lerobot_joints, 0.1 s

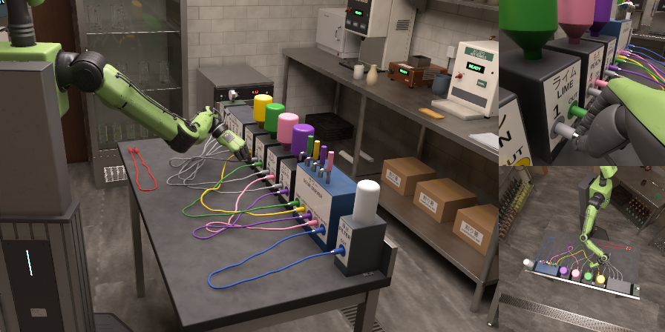R joints 5 50 78 -103 144, 343 -650 76, 18 -49 -86, -86 -50 11, 0, tips 14 39 125, 16 57 126, 7 44 63, -10 42 57. Torso joints 779. Base. Camera -1359 -571 845, 90 -5 -42, -3 -100 4
{"j1.pos": 5.0, "j2.pos": 49.6, "j3.pos": 77.6, "j4.pos": -103.0, "j5.pos": 144.4, "grip.pos": 0, "thumb_x.pos": 13.8, "thumb_y.pos": 39.0, "thumb_z.pos": 124.6, "index_x.pos": 15.9, "index_y.pos": 56.7, "index_z.pos": 125.8, "middle_x.pos": 6.6, "middle_y.pos": 44.4, "middle_z.pos": 63.4, "ring_x.pos": -9.8, "ring_y.pos": 41.8, "ring_z.pos": 56.5, "t1.pos": 778.7, "forward.pos": 0.0, "left.pos": 0.0, "turn_left.pos": 0.0}

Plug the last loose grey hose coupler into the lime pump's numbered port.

{"j1.pos": 5.4, "j2.pos": 50.0, "j3.pos": 77.4, "j4.pos": -102.6, "j5.pos": 144.3, "grip.pos": 1, "thumb_x.pos": 18.9, "thumb_y.pos": 71.2, "thumb_z.pos": 108.6, "index_x.pos": 21.9, "index_y.pos": 25.4, "index_z.pos": 109.8, "middle_x.pos": 6.6, "middle_y.pos": 44.5, "middle_z.pos": 63.3, "ring_x.pos": -10.8, "ring_y.pos": 42.8, "ring_z.pos": 55.5, "t1.pos": 778.7, "forward.pos": 0.2, "left.pos": 0.0, "turn_left.pos": 0.0}
